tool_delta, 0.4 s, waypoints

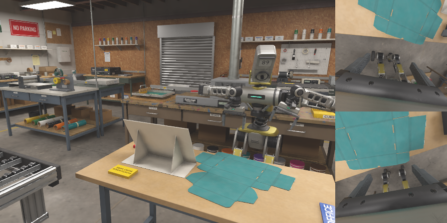R 402 415 1372, 0 100 0, -83 0 55, 110. L 671 393 1332, -29 95 11, -79 -31 53, 110. Base. Camera 638, 0 23 97, 100 0 0

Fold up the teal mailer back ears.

R500500500 L507520501513502511500
